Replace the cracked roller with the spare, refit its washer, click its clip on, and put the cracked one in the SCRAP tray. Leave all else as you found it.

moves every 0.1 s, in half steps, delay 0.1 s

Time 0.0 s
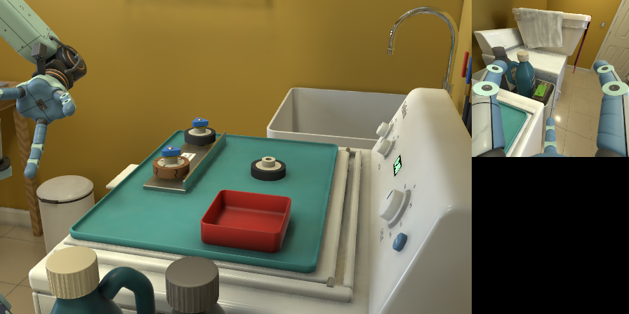C522 R416568444506518402409542502142t500418647i571541647m429541647e359495479

hold
B501502505
B503506519
B506511536
B509516551
B510520561
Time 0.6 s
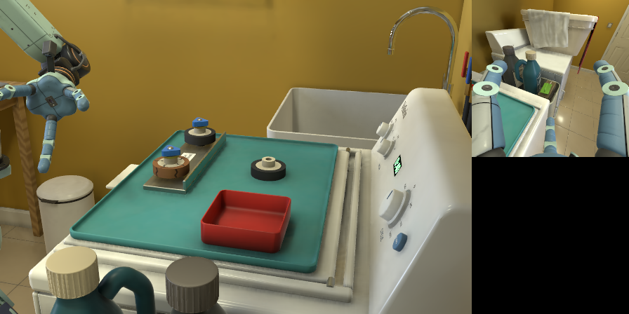C522 R421568451513518402409542495142t500418647i571541647m429541647e361495481

B511521564
B510519560
B508516551
B506512537
B503506519
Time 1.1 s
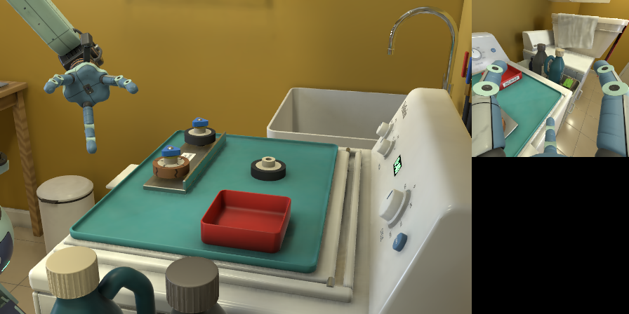C522 R436568475534518407412542476142t500418647i571541647m429541647e370495491

hold
hold
hold
hold
R500500500502500499500t500501500i499500500m501500500
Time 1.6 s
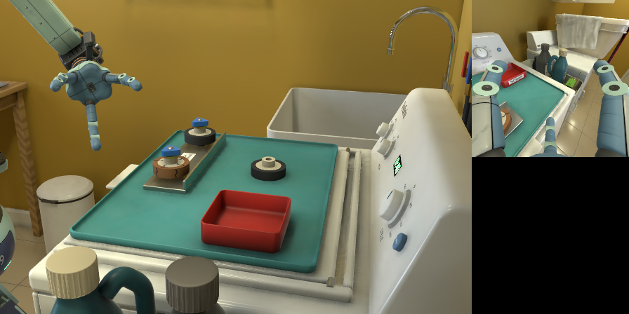C522 R436568477535518408413542474142t500418647i571541647m429541647e371495493

R494500495508506493500t500512500i490494500m510494500
R491500490515512487500
R487500485524518482500t500510499i491495499m509495499
R482498483530524476500t500507499i491495499m509495499
R478498484535530470500t500506500i490495500m510495500
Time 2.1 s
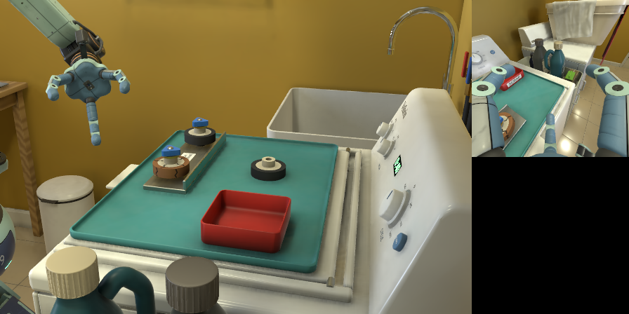C522 R434569474528527408416554490121t500431647i559534647m441534647e368494490

R478498484537536465500t500506500i490494500m510494500
R479498488537538465500t500506500i489494500m511494500
R481500493535538466500t500507500i490494500m510494500
R485500499533540464500t500508500i490494500m510494500
R488498502531540465500t500508500i490494500m510494500
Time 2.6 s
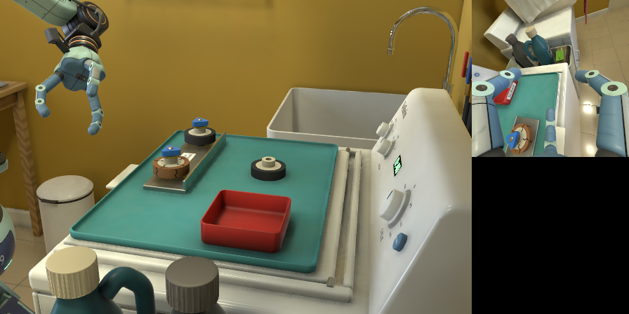C522 R428569471511551415442573536090t500441646i544526647m456526647e359493485

R491498505531542465500t500509500i490494500m510494500
R492500509529542466500t500509500i490494500m510494500
R497500511529544466500t500511500i490494500m510494500
R502500514529544466500t500512500i490494500m510494500
R505500515527544466500t500512500i491495500m509495500
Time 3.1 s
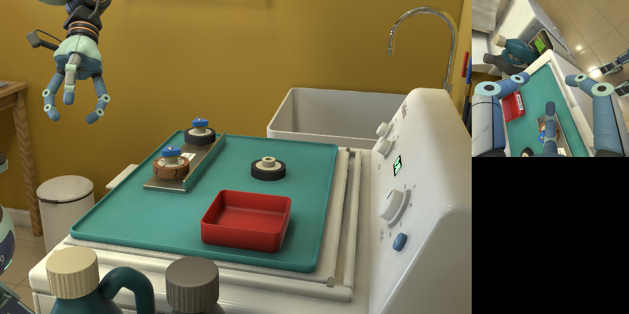C522 R426570474500572431488569572058t500456647i529517647m471517647e353493483

R507500517527546466500t500512500i495497500m505497500
R512500517525548467500t500512500i497498500m503498500
R514500519525546467500t500504499i494496498m506496498
R519500519525546467500t500514495i479488490m521488490
R521500519526548469500t500505499i494497498m506497498
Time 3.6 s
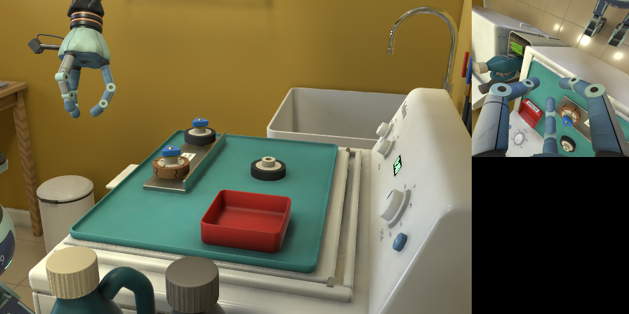C522 R429570479500587451541545580033t500472646i520511646m480511646e350493484

R525500519526548469500t500515495i485492492m514492492
R529502518524548469500t500496503i512507505m488507505
R531502517524548471500
R535502516526550471500
R538500513526550471500
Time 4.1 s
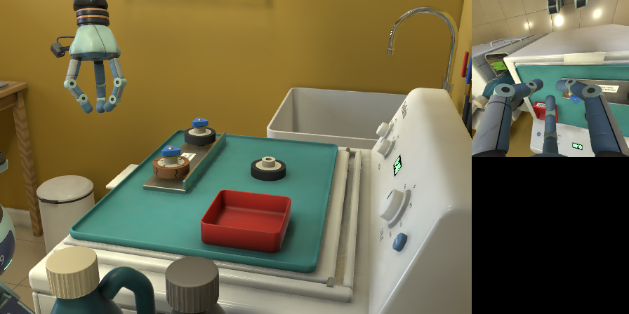C522 R436570485508596472581510557028t500477646i518511645m482511645e348493486

R539500511527548473500
R541502510527550473500
R542504508527550473500
R544502505527548473500
R547504502526548477500
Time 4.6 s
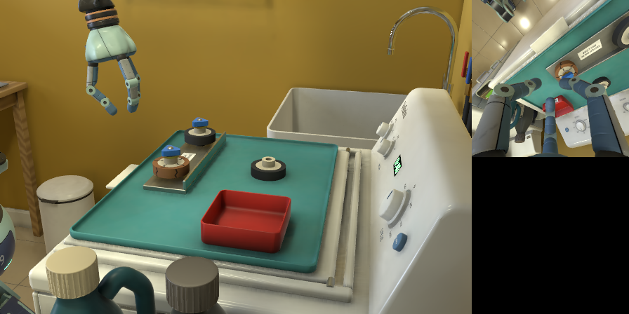C522 R448571488524597489597478512034t500475647i522513646m478513646e349492488

R559516500525546494500
R569530499521538514500
R565536498514524529500
R550534499507512534500
R533526498503504528500
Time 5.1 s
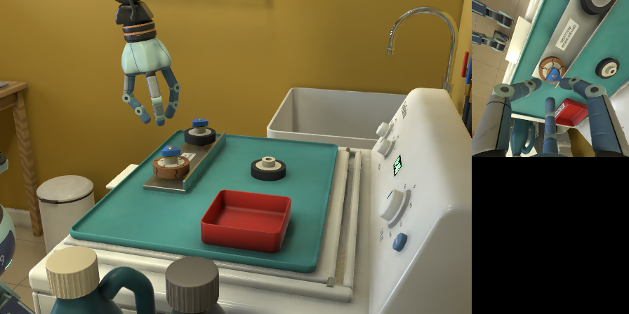C522 R464577489513599499596487475034t500475647i522513646m478513646e368494489

R520518498500500521500
R510510499501498510500
hold
R498500501500500500500
hold
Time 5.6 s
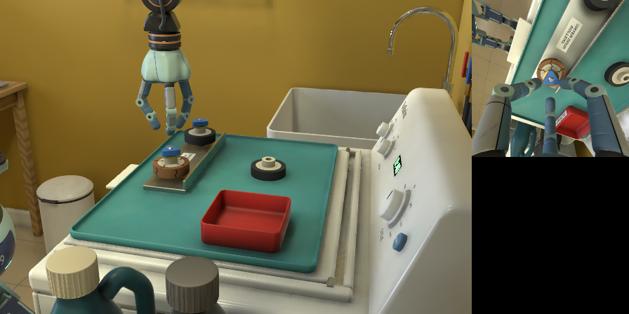C522 R467580489500600500597500475034t500475647i522513646m478513646e383498489

hold
hold
R502516499
R501532497500498500500
R503544495
R503544495500498500500t500505500i496498500m504498500
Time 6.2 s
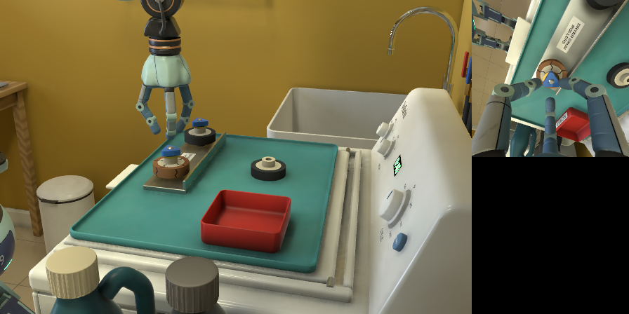C522 R467584489500600500597500475034t500475647i522513646m478513646e384499489

R501536497
R501526497t500505500i496498500m504498500
R499514498t500505500i496497500m504498500
Rt500505500i496497500m504498500
Rt500501500i501500500m504497500
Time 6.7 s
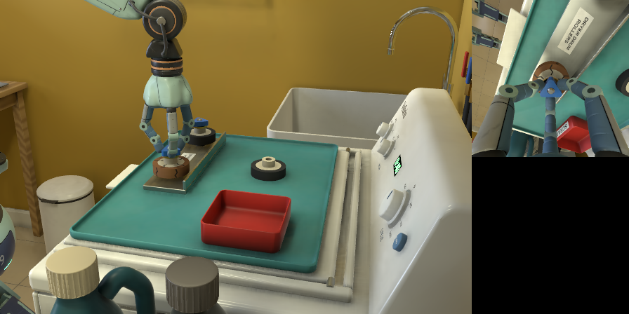C522 R468592488500600500597500476024t500481647i518511647m482510646e387500489

Rt500508496i490494495m509494495
Rt500521488i473484482m525485483
Rt500527484i467481476m531482476
Rt500525485
hold
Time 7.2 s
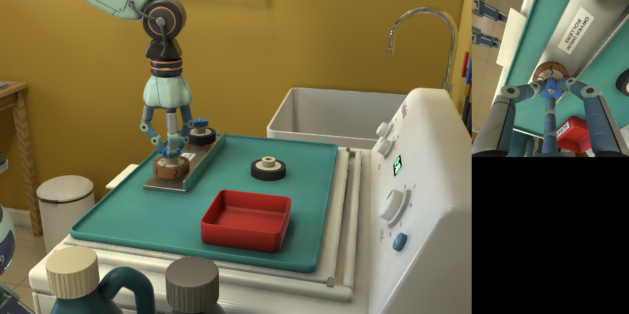C522 R468592488500600500597500476020t500483646i517510646m484509646e387500489

R501494502t500528482i464480471m534481472
R501490502t500530479i461478466m537480467
R503488501t500533476i459476460m540478461
R503484501
R500482500t500532477i458476460
